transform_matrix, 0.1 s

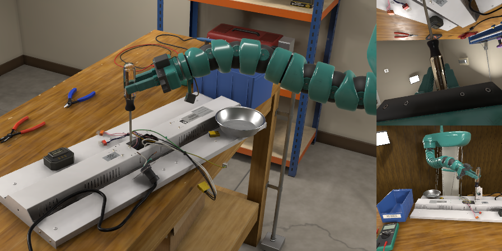R 567 592 230, 13 94 -32, -99 13 -2, 25. Camera -632 850 808, 82 -29 -49, -31 -95 3
matrix: -0.026 -0.992 0.127 0.567 -0.321 0.129 0.938 0.592 -0.947 -0.017 -0.321 0.230; gripper: 0.025

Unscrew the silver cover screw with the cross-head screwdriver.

matrix: -0.120 -0.941 0.317 0.570 -0.324 0.339 0.883 0.599 -0.939 0.004 -0.345 0.232; gripper: 0.000
